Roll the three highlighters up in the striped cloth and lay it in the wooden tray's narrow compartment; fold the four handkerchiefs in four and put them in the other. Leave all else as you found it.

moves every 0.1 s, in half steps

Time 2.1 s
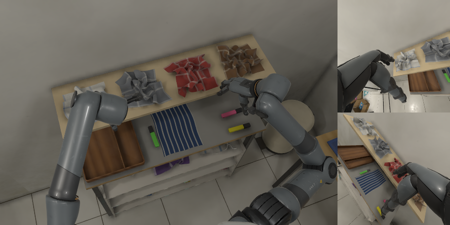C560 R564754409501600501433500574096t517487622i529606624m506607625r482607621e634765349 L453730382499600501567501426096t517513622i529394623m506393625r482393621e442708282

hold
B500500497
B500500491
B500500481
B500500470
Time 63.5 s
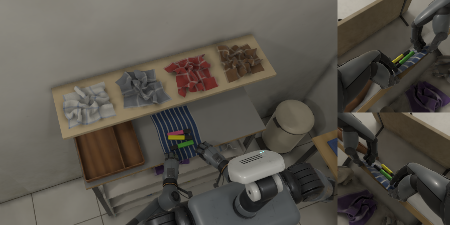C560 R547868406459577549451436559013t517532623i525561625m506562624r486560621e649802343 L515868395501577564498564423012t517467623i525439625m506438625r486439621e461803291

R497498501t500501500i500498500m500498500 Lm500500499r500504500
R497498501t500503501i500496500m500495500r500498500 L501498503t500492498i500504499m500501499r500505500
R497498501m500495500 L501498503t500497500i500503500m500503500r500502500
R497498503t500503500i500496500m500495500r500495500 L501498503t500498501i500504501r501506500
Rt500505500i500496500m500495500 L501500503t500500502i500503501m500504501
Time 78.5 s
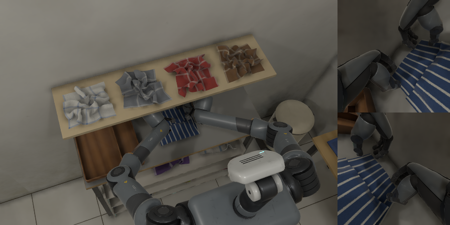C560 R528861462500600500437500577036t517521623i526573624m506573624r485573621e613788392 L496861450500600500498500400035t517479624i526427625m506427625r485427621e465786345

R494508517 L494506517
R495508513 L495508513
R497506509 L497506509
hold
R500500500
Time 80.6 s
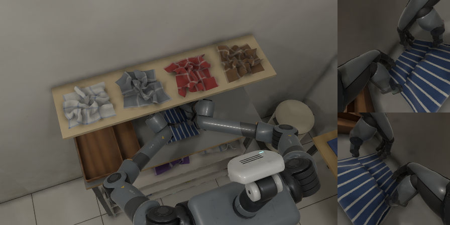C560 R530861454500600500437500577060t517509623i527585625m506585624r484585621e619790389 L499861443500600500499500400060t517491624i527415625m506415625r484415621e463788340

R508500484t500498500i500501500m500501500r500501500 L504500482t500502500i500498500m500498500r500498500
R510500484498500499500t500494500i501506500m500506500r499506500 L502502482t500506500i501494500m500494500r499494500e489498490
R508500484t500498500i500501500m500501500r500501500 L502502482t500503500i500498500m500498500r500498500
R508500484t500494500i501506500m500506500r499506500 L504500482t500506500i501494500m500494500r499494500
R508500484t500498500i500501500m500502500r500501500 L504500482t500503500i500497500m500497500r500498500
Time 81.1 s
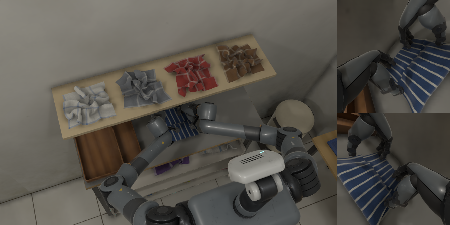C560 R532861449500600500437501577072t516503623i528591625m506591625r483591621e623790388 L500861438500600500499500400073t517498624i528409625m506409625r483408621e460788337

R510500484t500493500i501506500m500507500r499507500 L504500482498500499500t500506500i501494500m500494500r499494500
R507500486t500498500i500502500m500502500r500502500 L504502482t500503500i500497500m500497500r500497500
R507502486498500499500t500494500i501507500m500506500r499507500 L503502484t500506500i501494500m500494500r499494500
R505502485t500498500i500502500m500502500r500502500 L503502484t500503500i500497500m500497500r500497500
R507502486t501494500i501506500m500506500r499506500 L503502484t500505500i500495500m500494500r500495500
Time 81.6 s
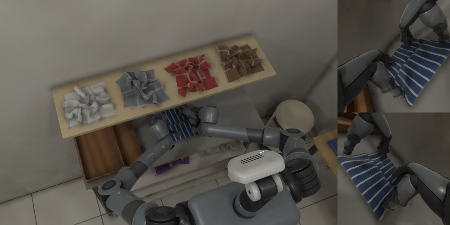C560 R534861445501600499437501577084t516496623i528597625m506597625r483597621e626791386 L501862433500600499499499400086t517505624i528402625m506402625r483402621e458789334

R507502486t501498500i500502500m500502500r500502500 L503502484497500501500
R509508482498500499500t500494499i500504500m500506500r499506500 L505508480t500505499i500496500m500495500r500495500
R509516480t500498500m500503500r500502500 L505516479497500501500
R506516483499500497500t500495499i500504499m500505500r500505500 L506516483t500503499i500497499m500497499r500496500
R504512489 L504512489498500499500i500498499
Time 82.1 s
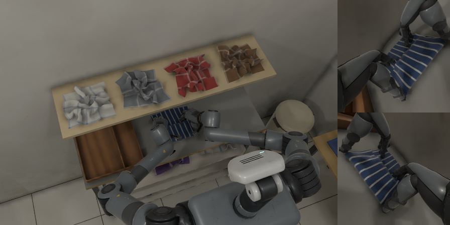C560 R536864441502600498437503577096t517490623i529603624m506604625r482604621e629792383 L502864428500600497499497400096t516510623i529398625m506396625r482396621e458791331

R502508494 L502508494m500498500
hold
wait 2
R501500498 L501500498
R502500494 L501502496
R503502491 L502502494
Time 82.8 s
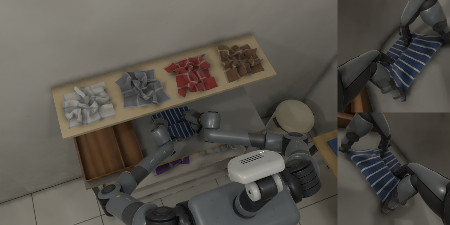C560 R537865440502600498437503577096t517489622i529604624m506605625r482605621e629793383 L502865428500600497500497400096t516511622i528400625m506394625r482395621e458792330

R503502491 L503500491
R504500489 L504500489
R504498489 L503500491
R504500489 L503500491
R504500489 L504500489
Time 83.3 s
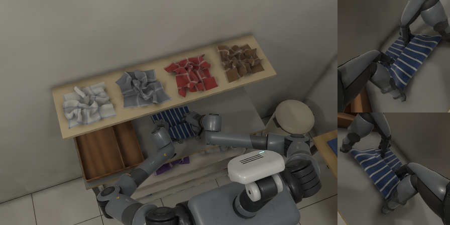C560 R538865437502600498437503577096t517489622i529604624m506605625r482605621e631793381 L503865425500600497500497400096t516511622i528400625m506394625r482395621e458792328

R504500489e508494501 L504500489
R504500489e508494503 L502500488
R504500489e507500498 L502500488
R505500487e508502494 L504500489
R504500489e506500494 L506500489
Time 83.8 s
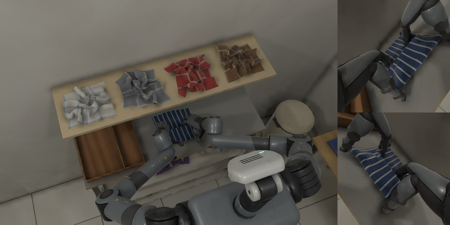C560 R539865434502600498437503577096t517489622i529605624m506605625r482605621e633793381 L504865422500600497500497400096t516511622i528400625m506394625r482395621e457793326

R504500489e506500496 L504502489
R504500489e506502496 L504500489
R504500489e506502494 L504500489i500495499
R503500491e506500496 L503500491
R503500492e503500497 L502500494i500497499
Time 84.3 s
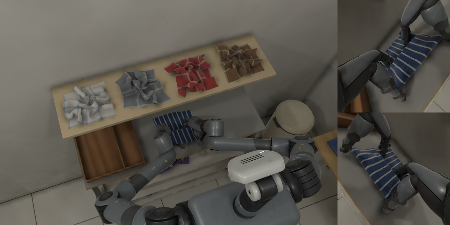C560 R540865431502600498437503578096t517489622i529605624m506605625r482605621e635793379 L505866419500600497500497400096t516511622i529396624m506394625r482395621e456793324

Re503500499
L501500498
hold
hold
R499498504t500501500r500499500 L499498504t501499501i500501501m500502500r500501500
R497496508498498499500t500502501i500498501m500499500r500498500 L497496509t501497501i500503501m500504500r500503500
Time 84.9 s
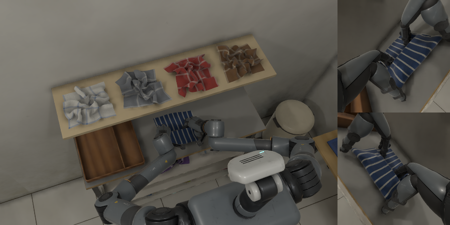C560 R540865431502600498437503577096t517489622i529604624m506605625r482605621e635793379 L505865419500600497500497400096t516511622i529396624m506395625r482395621e456793324

R494492511t500506502i499493502m500496500r501493500 L497492516500502500500
R493490514t500503501i500497501m500497500r500497500 L495488520t500498500m500502500
R493488514 L494486517498500499500t500498501r500505500e495486520
R495486513498500499500t500502500i500499499m500498500r500499500 L495486513t500493502i500503501m500501500r500505500
R496482511i500499500m500499500r500495500 L495484513498500499500t500496501i500503500m500504500r500503500
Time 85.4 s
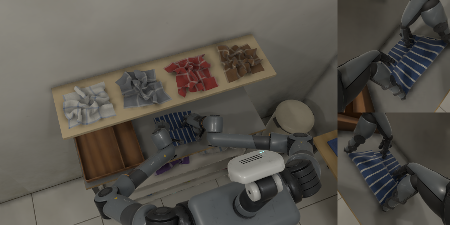C560 R538863434502600496436504577091t517493624i528600625m506602625r483601621e633792382 L504863423500600496499496400091t517506624i528400625m506398625r483401621e455791328

R496482511t500508502i500495501m500497500r501494500 L497482516i500501500m500501500r500502500
R493486513498500499500t500502500i500498500m500496500r500498500 L497486516497500501500t500504499i500497499m500501500r500502500
R493490514t500504501i500497500m500499500r500498500 L497490516t500498499i500498498m500505500r500504500
R493494513t500497499i500501499m500498500 L495494515i500498498m500505500
R496498511t500501499i500497500m500495500r500497500 L495498513i500501499m500505500r500504500
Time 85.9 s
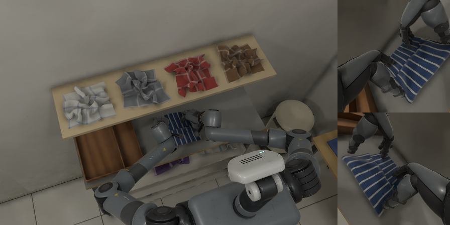C560 R537859437503600495436506577083t517498625i528596625m506598625r483595621e631790385 L503859428500600494499494400081t517502624i528405627m506404625r483405621e456789332

R495500513m500495500 L497500514t499497500i500503498m500504500
R495500513i500496500m500495500r500496500 L497500516t499496501i501494499m500501500
R495500513t500503500i500496500m500496500 L495500515t500489501i500498499m500503500
R495500515502500501500i500499500m500499500r500496500 L494500517502500501500t500497500i500496498m500504500r500504500
R493500514t500510501i500497500m500497500 L496500518t500500499i499506499m500505500
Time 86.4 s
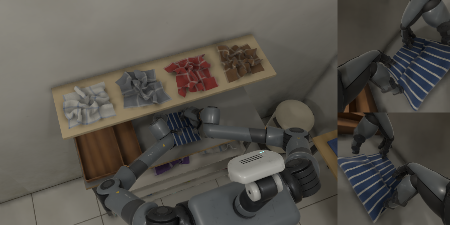C560 R535859441503600496436505577074t517501624i528591625m506591625r484591621e629790386 L502860432500600495499495400071t517494625i528405627m506408625r483408621e457788334

R493500514t500503500i500497500m500495500r500496500 L496500518t500501499i500504498m500505500r500505500
R494500517t500502500 L496500518t500498500i499507499
R494502517t500501499i500496500m500495500r500496500 L494500517t500496500i499508500m500504500r500504500
R495502515i500496500 L493500519503500499500t500496500i500504500
R493500514502500501500t500503500m500496500r500496500 L496500518i500504500m500504500r500504500
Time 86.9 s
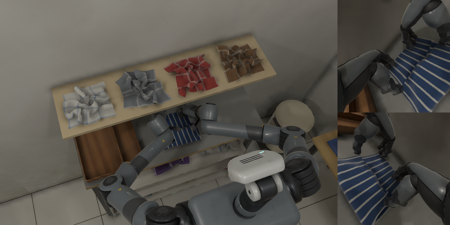C560 R534860446503600496436505577063t517506624i527586625m506585625r484585621e625789388 L500860437500600495499495400062t517493624i527414625m506415625r484415621e460788337

R493500514t499504500i500496500 L496500518t500497500i500503500
R493500514t500504500i500499500m500499500r500496500 L496500518t500499500i500500499m500501500r500504500
R495502513t500510500i500496500m500498500 L495500515t500492500i500503500m500503500
R496502511t500503500m500495500r500496500 L497500514t500497500i500504500m500505500r500504500
R496500511t500504500i500496500 L495500513t500496500i499505500
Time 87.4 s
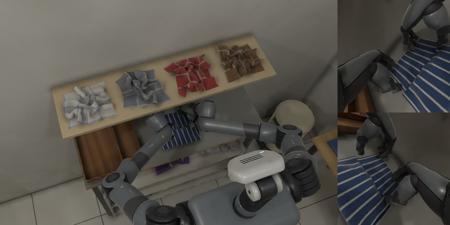C560 R532860449502600496436504577051t517514624i527582625m506581625r484581621e622789389 L499860441500600496499496400052t517487624i527418625m506419625r484420621e462787340

R496500511t500503500i500495500m500495500r500496500 L496500511t500498500i500502500m500501500r500504500
R496502511i500495500 L496502511t500491499i500505499m500502499
R494506511t500503500i500498500r500496500 L495506513502500501500t500497500i500505500m500505500r500504500
R494512511t500501500i500498500m500498500 L495512515t500496500
R496518511m500499500r500497500 L495516515t500497500m500502500r500503500
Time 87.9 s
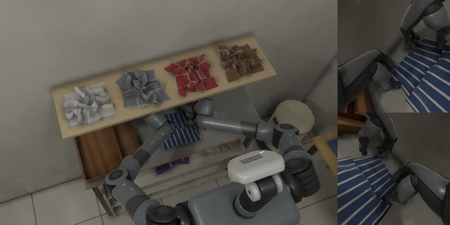C560 R531862453502600496436504577043t517517624i526577625m506576625r485575621e619789390 L498862445500600496499496400040t517482624i526425625m506425625r485425621e464787343

R497516509t500506499i500495499m500498499 L496516511t500499500i500501500m500502500
R498512506t500502500i500497500m500498500 L500512506t500496500i500503500
R499508502t500504500i500497500 L499508502t501490498i499507499m500504499
Rt500510498i500494499m500496499 Lt500497500i500502500m500501500
Rt500502500i500498500m500499500 Lt500503500i500499500
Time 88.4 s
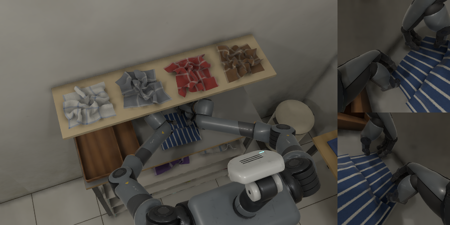C560 R530865454502600497436504577034t517523623i526572625m506573624r485574621e617790390 L497865447500600496499496400028t518474623i526430624m506428624r485426621e467787344

Rt500498500i500501500 Lt499506501
Lm500499500
hold
hold
L501500498
R500502500502500501500 L504502495
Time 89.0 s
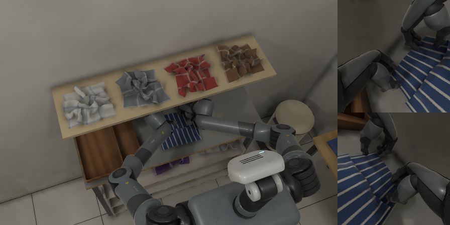C560 R530865454502600497436504577035t517521623i526573625m506573624r485574621e617790390 L498865447500600496499496400036t517479624i526427624m506427624r485426621e467788344

R500504500 L506504494e496498499
R501506498 L507504492
L505502493
R500502500 L503504492
hold
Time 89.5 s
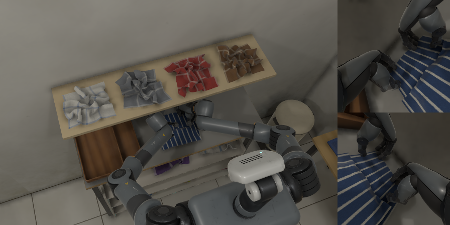C560 R530866454502600497436503577035t517521623i526573625m506573624r485574621e617790389 L499866445500600497499497400036t517479624i526427624m506427624r485426621e466788343

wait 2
R500502500
R500504500 L500502500
R501506498 L500504500
R501506498 L500506500
Ri500501500 L500508500
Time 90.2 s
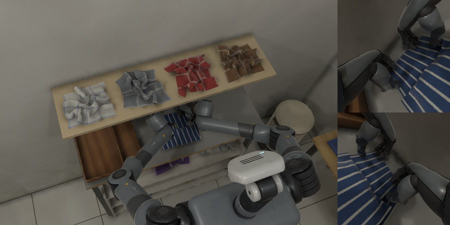C560 R530866454502600498436503577035t517521623i526572624m506573624r485574621e616791389 L499867445500600497499497400036t517479624i526427624m506427624r485426621e467788343

R500508500 L500508500
L500506500
R501506498i500502501m500502501 L500508500
hold
Li500499501
R500508500 Lm500499501
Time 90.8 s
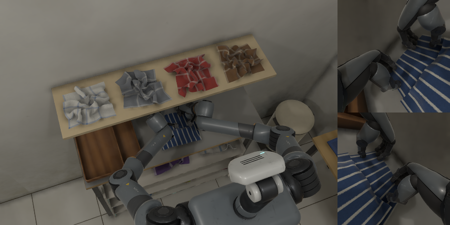C560 R530866454502600498436502577035t517521623i526572625m506573624r485574621e616791389 L499867445500600497499497400035t517479624i526428625m506427624r485426621e467789343

Ri500502500 Li500498501
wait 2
Rt500502500i500499500m500500501r500495500 Lt500499500i500499500m500501500r500502500
Rt500508499i500495500m500498500r501493500
Rt499500500i500501500m500500501r500496500 Lt500498500i500501500r500505500
Rt500505499i500497499m500498499r500496500 L501508498498498499500t501492498i500505499m500502499r501506500
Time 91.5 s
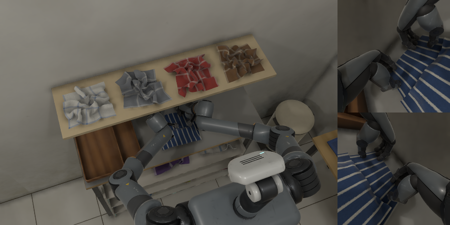C560 R530866454502600498436502577030t517524623i526571624m506571624r486568621e616791389 L499867445500600497499497400033t517478624i526429625m506428624r485430621e467789343

Rt500498501i500499500m500499500r500502500 Lt500497500i500501500m500501500r500503500
Rt500505500i500496500m500498500r500497500 L499508497t501491498i500505499m500503499r500503500
Rt500499501i500500501m500499501r500501500 Lt499503501i500499501m500500501r500499500
Rt500503500i500499500r500497500 Lt500497500i500503500m500501500r500502500
Rt500498500i500499500m500499500r500502500 L499508497t499503501i500501501m500501501r500498500
R503510499t500499500m500498500 Lt500496500i500502500m500501500r500503500
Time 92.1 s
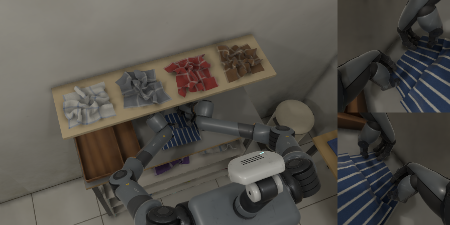C560 R530866454501600498436502577027t517526623i526569625m506570624r486567621e616791389 L499867445500600498499498400026t517473623i526431625m506430625r486433621e467789343

Rt500501500m500499500r500498500 Lt501491498i500506499m500503499
R503508497t501508498i500496499m500498499 Lt500499500i500501500m500501500r500501500
Rt501515496i499492498m500497499 Lt500503500i500502500m500502500r500498500
Rt502518495i499489498m500495499r500498500 Lt499506501
Rt499495502i500500501m500500501r500501500 Lt500502500i500499500m500499500r500501500
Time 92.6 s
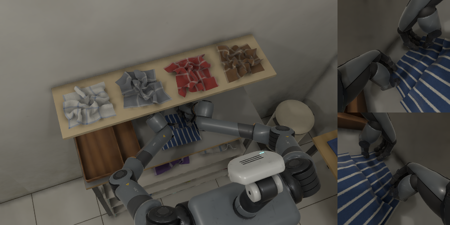C560 R530866454501600498436503577007t518541620i525561623m506566623r486565621e616791389 L499867445500600498499498400024t517473623i525433625m506433624r486433621e467789343

Rt499492503i500503501m500501501r500498500 Lt500493499i500504499m500501500r500504500
R504508501t499488503i500504501m500500501r500501500 Lt501485496i499508498m500503499
Ri500503501m500499501 Lt502482494i499511497m500505498
Ri500503501 Lt502486496m500505499r500502500
R499502502500500500500i500504501 L499500502500500500500t499509503i500496501m500498501r500499500
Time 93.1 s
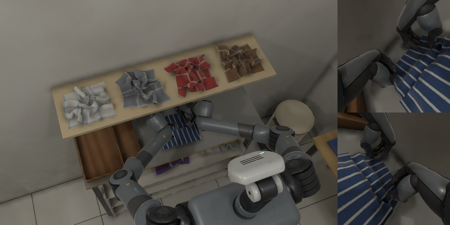C560 R530866454501600498436502577020t517528623i525564624m506565624r486565621e616791389 L499868445500600497499497400000t519455618i525442622m506436623r486437621e467789343

Rm500500501 Lt499506503i500497501m500499501r500502500
Ri500504501m500500501 Lt500498500i500502500m500502500r500503500
Lt501489496i499507498m500504499
Ri500503501m500501501 Lt501490496
Lt499515504i501492503m500497502r500495500
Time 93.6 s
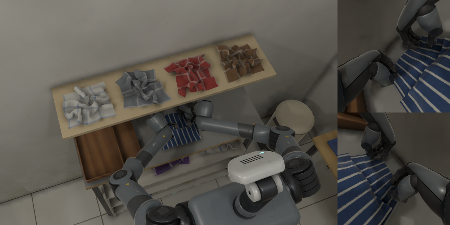C560 R530866454501600498436502577021t517528623i525566625m506565625r486566621e616791389 L499867445500600497499497400000t518455619i524443622m506439623r486440621e467789343

Lm500496502
Rm500502501 Li501493502
Ri500501501 Li500495501m500498501r500498500
Rm500502500 Lm500499500
Lt500498500i500500501m500501500r500504500
Ri500501500 Lt500492499i500502500r501506500
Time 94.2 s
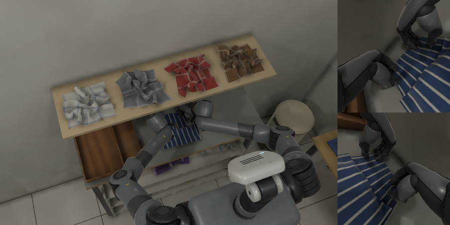C560 R530866454501600498436502577021t517528623i525566625m506566625r486566621e616791389 L499867445500600498499498400019t517471624i525436625m506435624r486435621e467789343

R502504501500500500500 L500504500502500501500t500499500i500501500r500501500
R503504499502500501500m500499500
R503504499504500501500i500501500 L499504497503500499500t500505500i500496500m500498500r500495500
R502504501503502503500 L499504497504500499500t500504500
R500504500503502503500 Lt500505500i501494500m500496500r500496500
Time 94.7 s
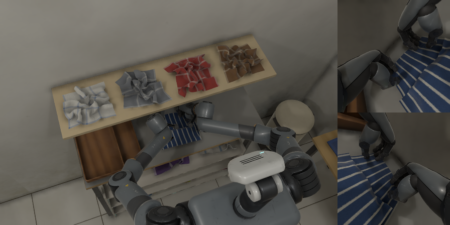C560 R530866454499600500436499577021t517528623i525566625m506566625r486566621e617792388 L499867445501600500499500400018t517470623i525436624m506435624r486435621e467790342

L500502500502500501500t500507500i501494500m500496500r500497500
R500504500502500501500 L500502500504500501500t500509500i501493500m500495500r500496500
R503504499503500503500 Lt500509500i500497500r500497500
R503504499503500503500t500500501i500500499 L501504498503500499500t499510500i500497500m500496500r500495500
R500504500504500501500i500499500 L501504498504500499500t499509501
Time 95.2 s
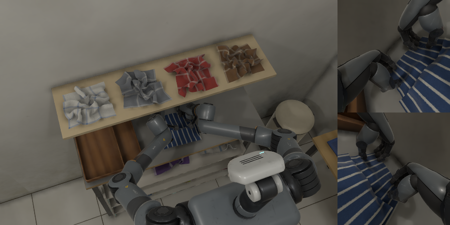C560 R530866454497600503436496577021t517528623i525567625m506565625r486566621e618793386 L499867445500600503499503400032t517477623i526428624m506429624r485429621e467791341

R500504500504500501500i500499500 Lt499509501i500498500m500497500r500496500
Rt499500500
R502506501501502503500 L498504499502500501500t500507501
hold
R502506501500500500500 L499506497
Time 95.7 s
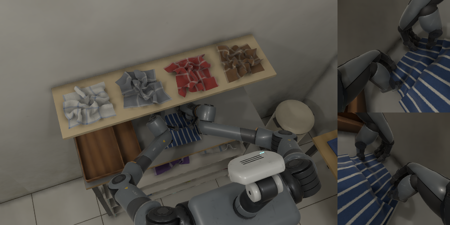C560 R530866454496600505437493577021t517528624i525566625m506565625r486566621e619794385 L499867445500600505499505400040t517482624i526426624m506426624r485426621e466791340

hold
R502506501 Lt500504500
hold
Lt500503500
Lt500503501
R502508501
Lt500502501
Rt501500500
hold
Lt500502500
hold
hold
R500506500
Lt500501500
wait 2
L500506500500502500500
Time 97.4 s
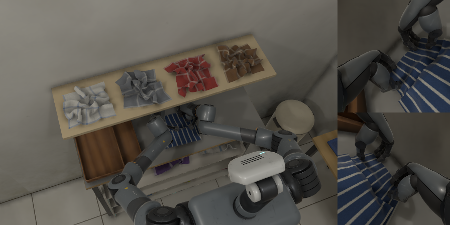C560 R530866454496600505437494577021t517528624i525566625m506565625r486566621e619794386 L500867445500600505499505400039t517481624i526426624m506426624r485425621e466791340

L500506500498502499500
R499508502499500497500 L499504497496500501500
R499508502497500497500 L499504497496500501500t501501500
L501504498496500501500
R502508501497500497500 L501504496496500501500
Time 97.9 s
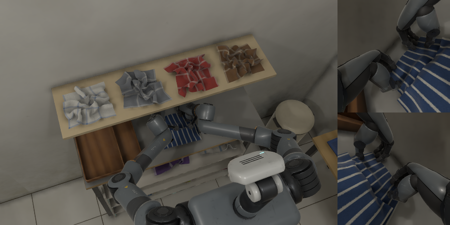C560 R530866454498600503437496577021t517528624i525566625m506565625r486566621e618793386 L500867444500600501499501400038t517480623i526426624m506426624r485425621e466790341

L504506495
R500508500 L503508497498500499500
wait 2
Rt500499500
Lt500501501
Li500500501
Lm500500501
L501510498t500501500
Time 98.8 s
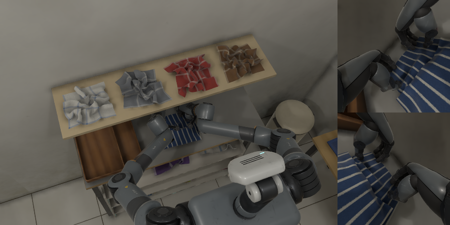C560 R530866454499600502437497577021t517528623i525566625m506565625r486566621e617793387 L500867443500600500499500400038t517481624i526426625m506426625r485425621e466790341

R502510501 L501510498
hold
R502510501498500499500
Rt501500501 Lm500500499
R502510501
Lt500499500
